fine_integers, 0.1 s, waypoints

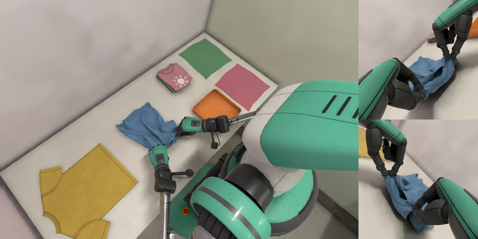R 356 -9 66, 29 29 -91, 75 52 41, 0, tips 13 40 125, 17 51 126, 6 45 63, -10 43 56, -22 42 51. L 352 109 69, 31 -29 -91, -79 46 -41, 0, tips 16 -39 123, 17 -53 124, 7 -45 63, -10 -43 56, -22 -41 51. Base. Camera 140 344 992, 26 -39 -88, -71 -69 10
35649,-900,6551,13496,26196,5996,0,1286,3951,12534,1683,5136,12563,627,4484,6307,-1004,4293,5586,-2180,4183,5117,35232,10878,6938,-14463,25690,-6212,0,1621,-3884,12333,1664,-5344,12411,687,-4468,6314,-1049,-4258,5630,-2181,-4145,5137,0,0,0

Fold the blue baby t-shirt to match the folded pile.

33648,-889,4777,13474,26167,6125,40,1700,6257,11615,2026,2906,11604,628,4486,6299,-1016,4322,5566,-2111,4095,5141,33245,10876,5162,-14458,25687,-6196,0,1726,-5522,11709,1947,-3780,11719,679,-4405,6315,-982,-4240,5607,-2139,-4144,5137,9,20,3
